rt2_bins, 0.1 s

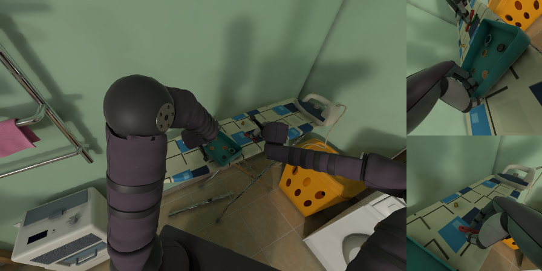R 683 -7 845, 19 46 -87, 92 -39 0, 1, tips 15 29 140, 15 54 141, 7 36 71, -9 34 63, -22 34 56. L 569 219 812, 25 40 -88, -85 53 0, 0, tips 15 -33 139, 21 -48 140, 4 -47 140, -12 -47 136, -27 -45 121. Camera 49 27 1448, 66 23 -72, 33 -94 0

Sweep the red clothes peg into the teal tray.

0 129 128 129 128 128 128 255 128 128 128 128 128 128 128 128 128 128 128 128 128 128 128 128 128 128 128 128 128 254 128 128 128 128 128 128 128 128 128 128 128 128 128 128 128
